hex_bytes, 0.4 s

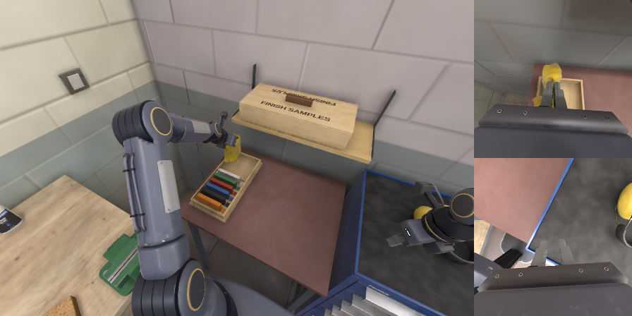R 429 524 214, -2 99 17, 99 0 10, 24. L -24 590 711, 35 70 63, 88 0 -48, 3. Base. Camera 775, 0 70 71, 100 0 0

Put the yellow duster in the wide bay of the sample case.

8047FD801800800800C8F75D75589F8077ED810FFF800800800
